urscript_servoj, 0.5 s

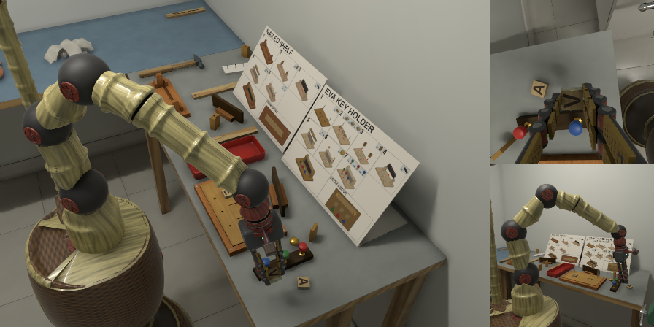R joints 48 -12 45 87 1 47 -131, 406 -408 100, 15 -16 -98, -98 11 -17, 31. Torso joints 105. Base. Camera 70 -986 1073, 30 67 -68, 91 -42 0
servoj([0.8318, -0.2033, 0.7908, 1.5181, 0.0122, 0.8122, -2.2849])
rq_move(196)
set_torso([0.105])
set_base([0.000, 0.000, 0.0000])

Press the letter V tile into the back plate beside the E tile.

servoj([0.6247, -0.4281, 0.7878, 1.7232, 0.0239, 0.8039, -2.1454])
rq_move(255)
set_base([0.000, 0.000, -0.0003])
